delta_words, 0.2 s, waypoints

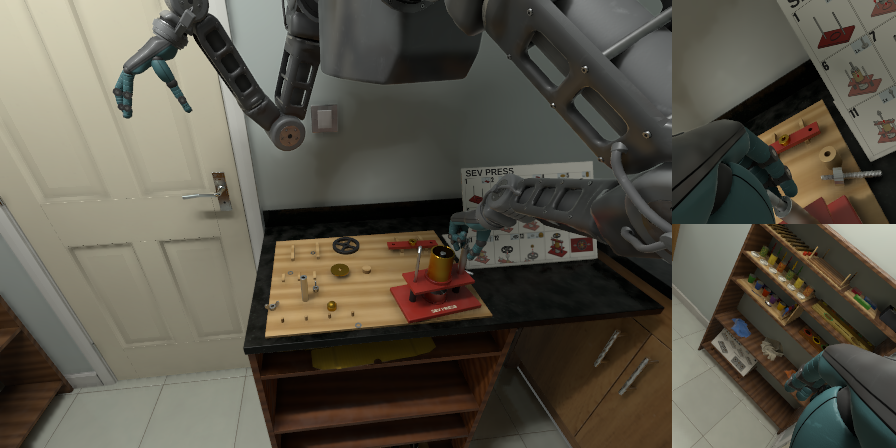R -385 124 695, 0 100 0, -94 0 -35, 96, tips 15 -12 123, 21 106 124, 4 106 125, -13 107 122. L 305 446 610, -1 100 2, 27 3 -96, 25, tips 14 -27 124, 24 -67 126, 6 -67 125, -10 -40 63. Base. Camera 1465, -1 51 86, 100 2 0

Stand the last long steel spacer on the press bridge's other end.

R right 0 L right 0t500500500i500500500m500499500r500500502
